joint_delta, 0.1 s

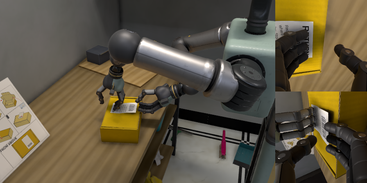R joints 64 24 -97 135 -34 -99 -57, 452 33 108, 88 24 -42, -41 -11 -91, 16, tips 0 -17 145, 23 14 146, 0 17 147, -23 15 147. L joints 110 13 -115 93 -70 4 4, 591 63 100, 24 6 -97, 94 25 25, 46, tips 0 33 145, 23 -30 147, 0 -31 146, -23 -31 147. Torso joints 688. Base. Camera 108 959 799, 30 -79 -54, -94 -35 -2

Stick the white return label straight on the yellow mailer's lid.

R498501501504506496493499t500500500i500500500m500499500r500500500 L493500494505506486505509t500500500i500490502m500491502r500493502 T498
